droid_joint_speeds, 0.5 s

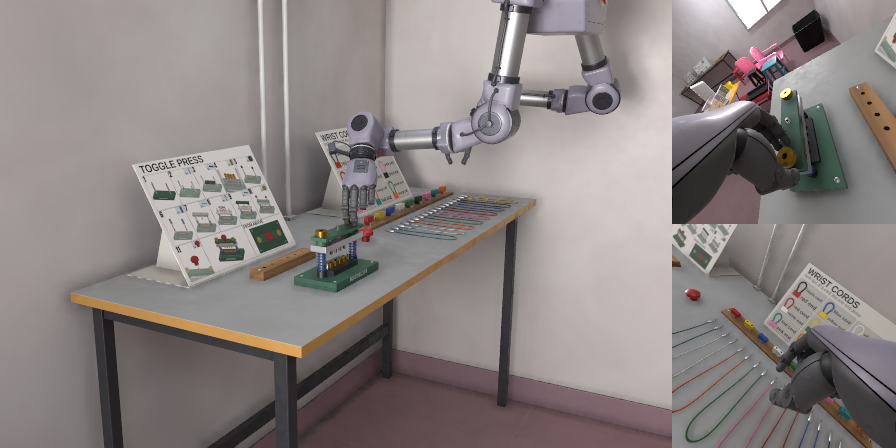R joints -23 22 119 31 -58 -5, 352 -299 182, -4 13 -99, 97 26 0, 13, tips 15 27 125, 22 67 126, 5 43 74, -11 40 66, -27 38 59. L joints 1 -1 83 -35 -96 110, 366 367 129, 2 -1 -100, 34 -94 2, 36, tips 15 -21 124, 23 -72 125, 5 -72 125, -11 -40 66, -27 -38 60. Torso joints 674. Base. Camera -412 1809 496, 48 -85 -23, -87 -49 0

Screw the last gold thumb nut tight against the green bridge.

[0.00, 0.00, 0.00, 0.00, 0.00, 0.00, 0.86, 0.000, 0.000, 0.000, 0.000, 0.000, 0.000, 0.000, 0.000, 0.000, 0.000, 0.000, 0.000, 0.000, 0.000, 0.000, 0.19, 0.05, -0.20, 0.26, -0.34, 0.58, 0.64, 0.000, 0.000, 0.000, 0.000, 0.000, 0.000, 0.000, 0.000, 0.000, 0.000, 0.000, 0.000, 0.000, 0.000, 0.000, 0.000, 0.000, 0.000, 0.000]
